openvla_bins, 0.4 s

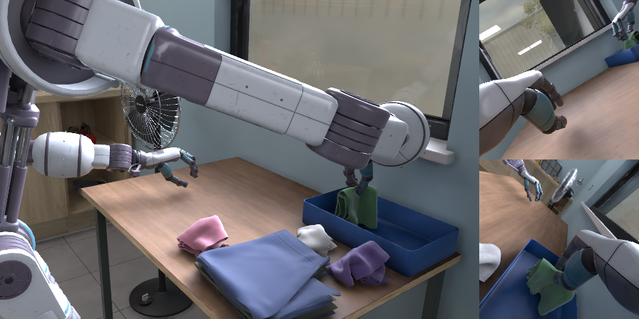R 338 79 1343, -1 86 51, -54 -43 72, 3, tips 20 41 153, 25 65 155, 6 65 154. L -180 65 1605, 56 66 50, -68 71 -17, 25, tips 21 -35 153, 30 -81 154, 6 -81 154. Base. Camera 619, 2 -95 -31

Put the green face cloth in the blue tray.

150 163 106 134 124 138 0 128 128 128 128 128 128 128 128 128 128 128 128 128 128 128 54 128 128 128 128 128 128 128 128 128 128 128 128
